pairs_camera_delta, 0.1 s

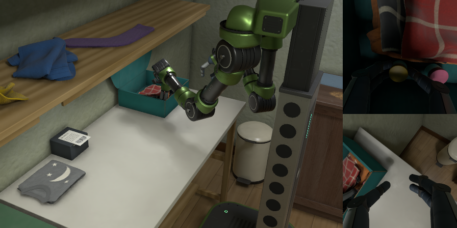R 196 -207 2223, -35 67 65, 91 9 40, 40, tips 0 -29 145, 12 28 147, -12 28 147. L -22 -53 2144, -3 87 49, 44 -43 79, 30, tips 0 23 145, 12 -23 146, -12 -25 146. Base. Camera 1040, 3 -87 -49

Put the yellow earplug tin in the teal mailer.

R: position x=+0 y=+0 z=+0 grip=+1 thumb thumb_x=+0 thumb_y=+1 thumb_z=+0 index index_x=+0 index_y=+0 index_z=+0 middle middle_x=+0 middle_y=-1 middle_z=+0 | L: position x=+0 y=+0 z=+0 grip=-15 thumb thumb_x=+0 thumb_y=-7 thumb_z=-2 index index_x=+0 index_y=+4 index_z=-1 middle middle_x=+0 middle_y=+8 middle_z=-2 | base forward=+0 left=+0 turn_left=+0.0
